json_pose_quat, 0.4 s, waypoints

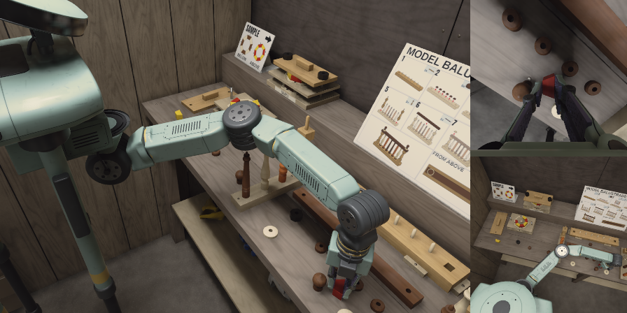R 561 -530 32, 5 5 -100, 62 -78 -1, 20. Base. Camera 113 -821 763, 41 68 -61, 86 -51 0
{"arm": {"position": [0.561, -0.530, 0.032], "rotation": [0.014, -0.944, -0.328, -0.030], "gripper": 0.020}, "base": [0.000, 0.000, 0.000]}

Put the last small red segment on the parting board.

{"arm": {"position": [0.568, -0.520, 0.067], "rotation": [0.015, -0.940, -0.341, -0.030], "gripper": 0.000}}
